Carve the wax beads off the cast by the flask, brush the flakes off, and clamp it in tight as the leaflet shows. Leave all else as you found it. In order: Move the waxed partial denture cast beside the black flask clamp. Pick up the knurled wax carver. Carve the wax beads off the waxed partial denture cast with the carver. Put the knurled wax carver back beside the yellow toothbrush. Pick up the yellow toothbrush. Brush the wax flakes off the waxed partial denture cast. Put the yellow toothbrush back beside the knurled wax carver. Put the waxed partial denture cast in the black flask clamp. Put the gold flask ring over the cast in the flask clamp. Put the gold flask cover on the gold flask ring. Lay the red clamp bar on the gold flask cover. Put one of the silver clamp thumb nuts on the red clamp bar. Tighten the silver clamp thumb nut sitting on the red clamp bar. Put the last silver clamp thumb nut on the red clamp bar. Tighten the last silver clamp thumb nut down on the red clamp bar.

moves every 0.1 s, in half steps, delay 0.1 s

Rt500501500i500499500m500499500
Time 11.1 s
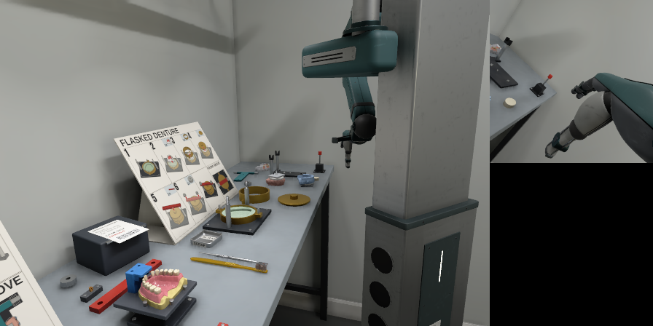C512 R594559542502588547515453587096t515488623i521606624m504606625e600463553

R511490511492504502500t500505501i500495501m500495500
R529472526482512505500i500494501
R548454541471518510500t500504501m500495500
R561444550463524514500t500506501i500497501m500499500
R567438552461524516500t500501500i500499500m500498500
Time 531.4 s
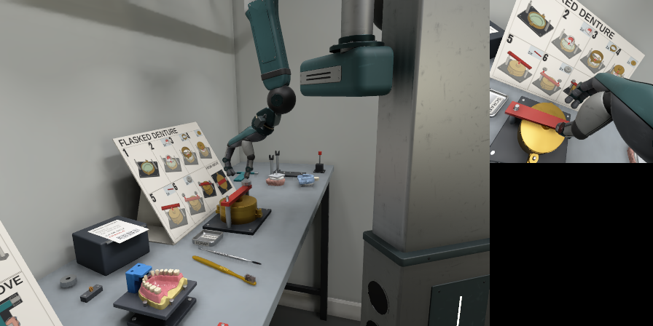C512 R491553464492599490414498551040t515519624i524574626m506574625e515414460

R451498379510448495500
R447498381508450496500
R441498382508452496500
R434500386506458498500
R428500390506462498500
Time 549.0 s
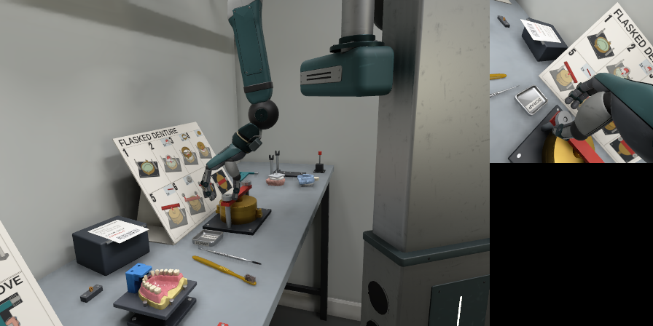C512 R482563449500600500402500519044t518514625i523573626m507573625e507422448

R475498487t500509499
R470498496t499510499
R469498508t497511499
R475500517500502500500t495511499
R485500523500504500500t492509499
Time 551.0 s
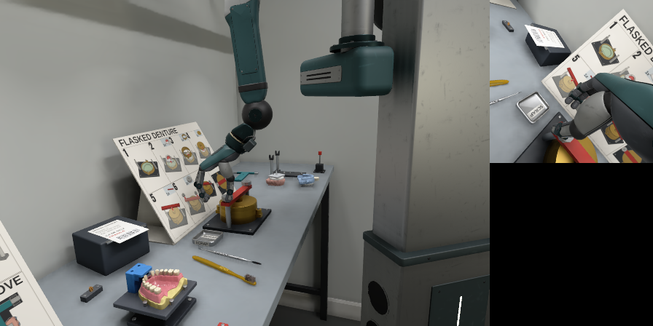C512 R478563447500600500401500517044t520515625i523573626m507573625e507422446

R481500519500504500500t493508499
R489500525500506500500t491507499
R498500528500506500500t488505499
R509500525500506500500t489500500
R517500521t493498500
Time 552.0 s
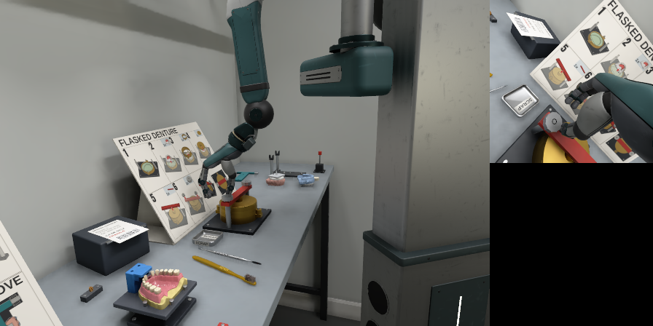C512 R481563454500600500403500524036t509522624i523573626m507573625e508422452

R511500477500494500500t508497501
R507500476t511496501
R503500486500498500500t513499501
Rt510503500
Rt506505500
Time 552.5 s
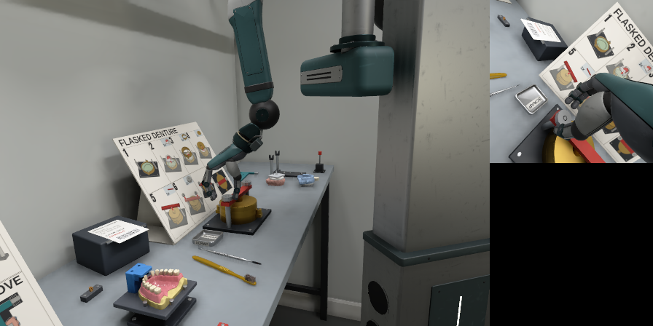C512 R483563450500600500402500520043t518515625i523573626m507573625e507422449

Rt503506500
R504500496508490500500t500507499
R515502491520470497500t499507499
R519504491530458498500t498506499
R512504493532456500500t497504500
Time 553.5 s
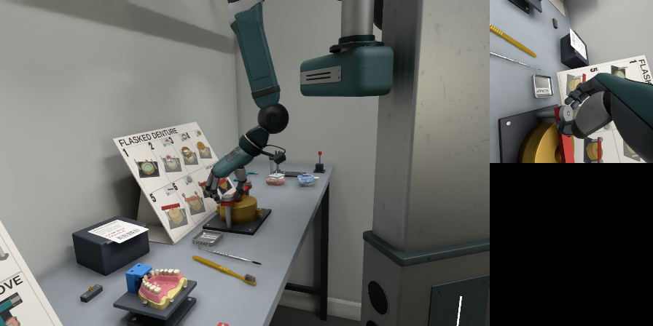C512 R486563449491594534404500472029t516525624i523568625m507570625e505425445

Rt500504500i500496500m500495500
R500500500500500500500t500499500i500501500m500495500
Rm500495500
Rt501513497i499494499m500495498
Rt502527492i499487497m499489495
Rt502524493i499489497m499490495
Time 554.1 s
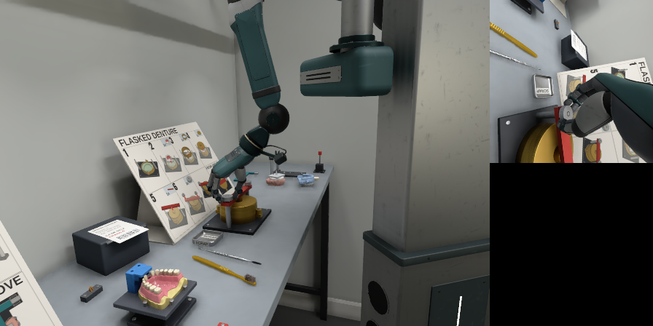C512 R486563449490594534404500472023t515527624i524565625m506565625e505425445

Rt502523492m499489495
R500500502494506498500t502525491i498488496m500488495
R498500504484518497500t502526491
R498498504478528497500t502527490i498487496m499487494
R498498506476530497500t503530488i498486495m499486493
R498500506478530497500t504531487m499485493
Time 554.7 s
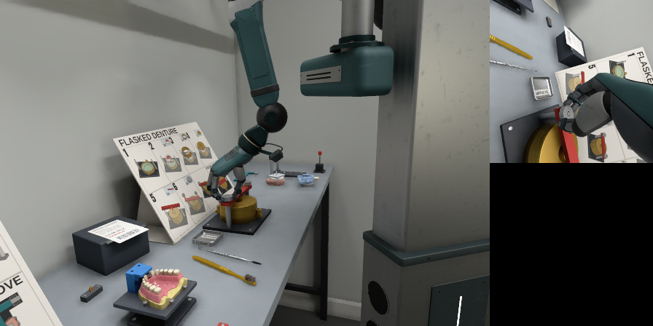C512 R486563449496597523401500486022t514528624i523564625m506565625e506424446

R500498506478530499500t505534485i498485494m499483492
R500498506478532501500i498486495m499483493
R500498506478532501500t507534486
R500498504480530503500t508533486i498485495
R500498504480530505500
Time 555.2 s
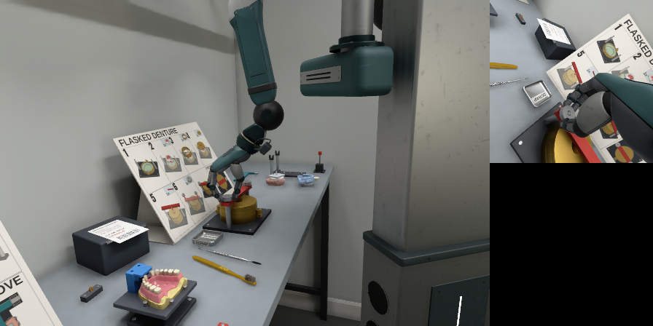C512 R486563449501600504401500515020t511529624i524563624m506565624e507423448

R500498504480530505500
R500498506480530505500t511533486
R502500506480532507500
R502500504479532509500t513534486
R502500504479530511500
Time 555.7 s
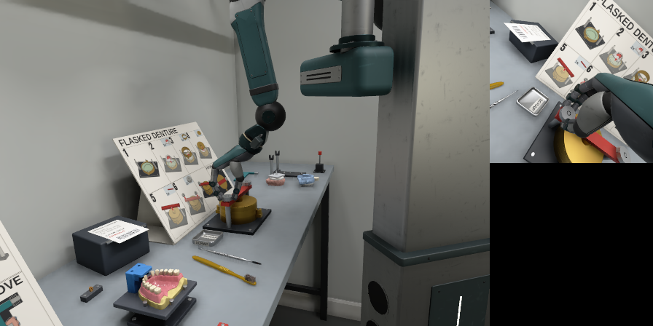C512 R486563449494599486409500542020t509529623i525562625m506565624e507425451

R504500504479530513500
R502500504483524511500t514534485i496486494
R502500504492512506500
Rt515534485i496485494
R500500502
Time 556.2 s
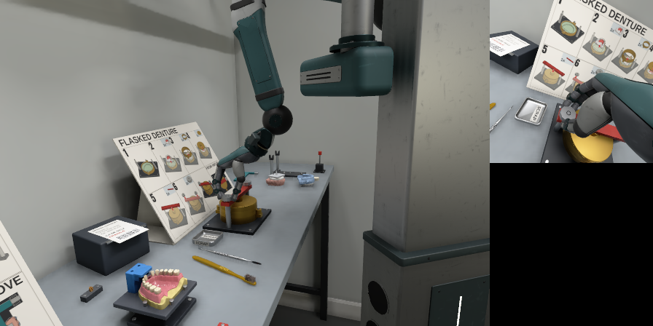C512 R486563449483595476418500558020t510529623i524563625m506565625e506427452

hold
Rt509518495i498492498m500491497
Rt499500500i501500500m500499500
Rt499498500i500502500m500502500
Rt500497500i500504500m500504500
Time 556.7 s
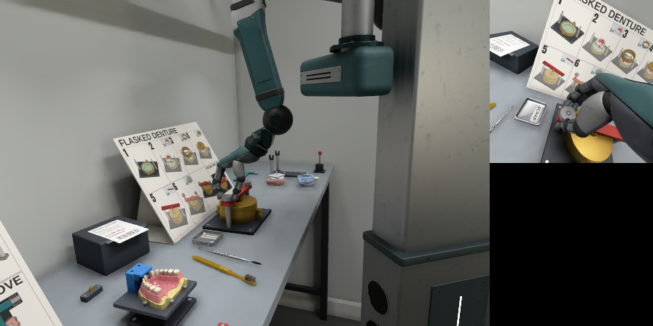C512 R486563450483595476418500558023t509527624i524564625m506566625e506427452

Rt502492500i500509500m500508500
Rt504492500i500509500m500508500
Rt504495500i500505500m500503500
Rt503499500
R500500500506490496500t502501500
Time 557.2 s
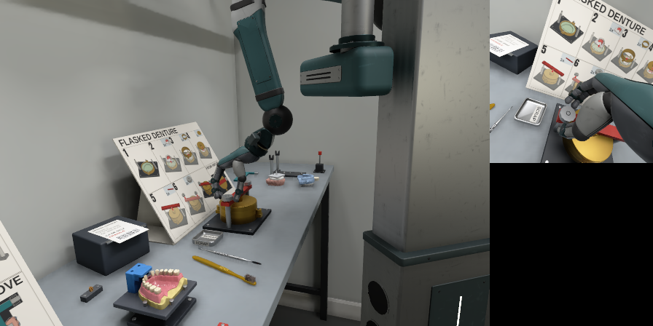C512 R486563450482595476419500558040t513519624i524574625m506574625e506427452

R498500498521470487500
R498498498529456484500
R498498496531452486500
R498498494533452490500
R498500492533450492500
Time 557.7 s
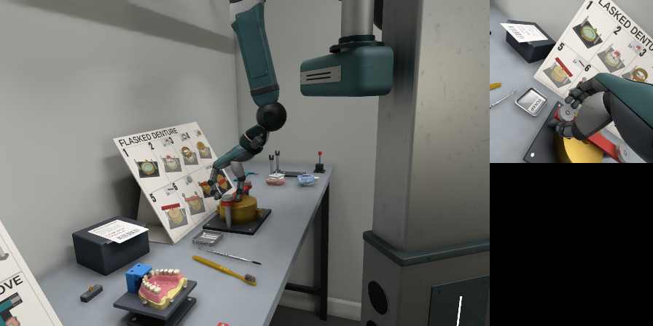C512 R486563450498600494404499530039t515520624i524573625m506574625e507423450

R500500492532452494500
R500500494532452498500
R502502494534452502500
R504502492536452504500
R504502494530462506500t501504500i500496500m500496500
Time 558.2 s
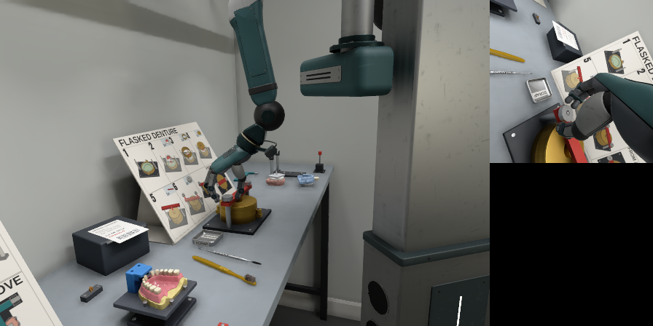C512 R486563449496597525401500485039t515520624i524573625m506574625e506424446

R502500496516480503500
Ri500496500m500496500
Rt500503500i500496500m500496500
Ri500496500m500496500
Rt500503500i500496500m500496500
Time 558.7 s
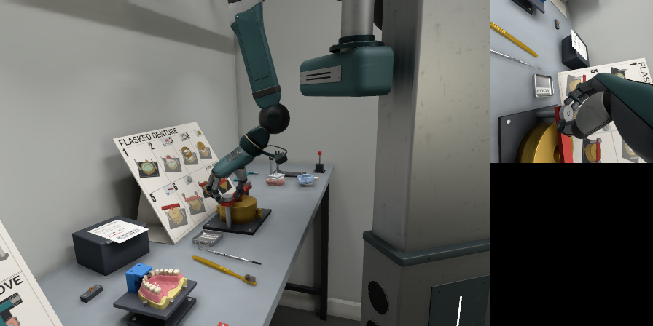C512 R486563449490594534404500472029t515524624i524568625m506568625e505425445

R500500500i500496500m500501500
Rt500503500i499500500m500501500
Rt501511498i499495499m500494498
Rt502522494i498489497m499488496
R498500502494508500500t502520494
R498500502484520497500t502523492i498487496m500489496
R498498504478528495500
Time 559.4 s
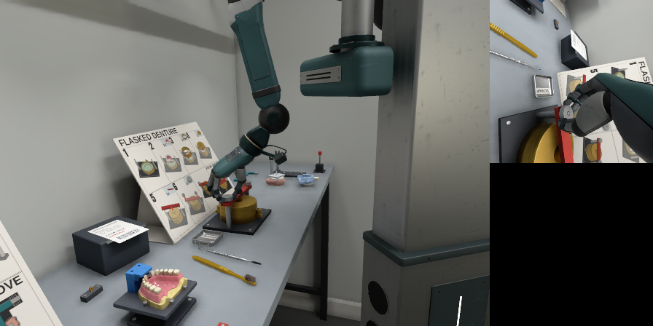C512 R486563449492595531403500476022t515528624i524565625m506565625e506425445

R498498504478530497500t503527490i498486495m500488495
R498500504478530499500t505530488i498484494m499486494
R500500506478530499500t507533486i498485494m499484493
R500498506478532499500
R500498504478532501500
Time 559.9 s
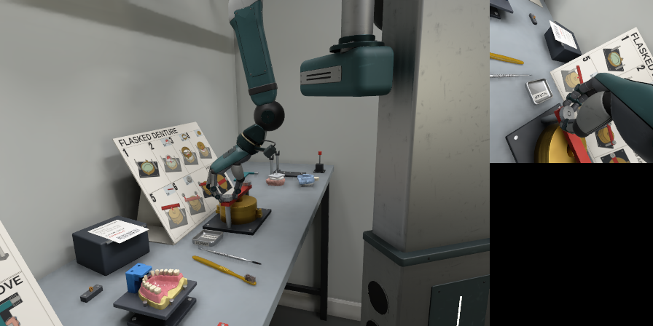C512 R486563449500599512400500503020t511529623i525562625m506565624e507423448

R500498504480530503500t510532486
R500498506480530505500
R500498506480532505500t514532486i496486495
R502498506480532507500
R502500506480532507500
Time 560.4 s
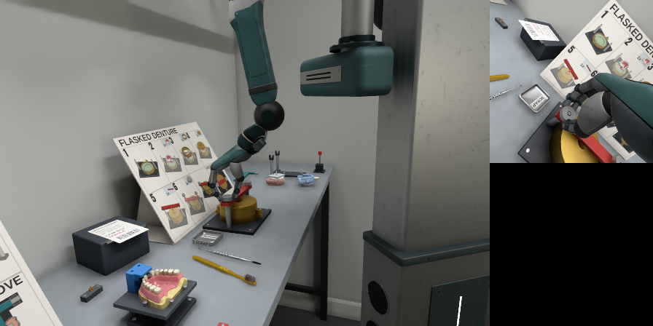C512 R486563449498600493405500531019t507529623i525561624m507566625e507424450

R502500506479532509500t518533486
R504500508479532511500
R504500508479532511500
R504500506483526509500t520533486m498482492
Rt522533486i497485494
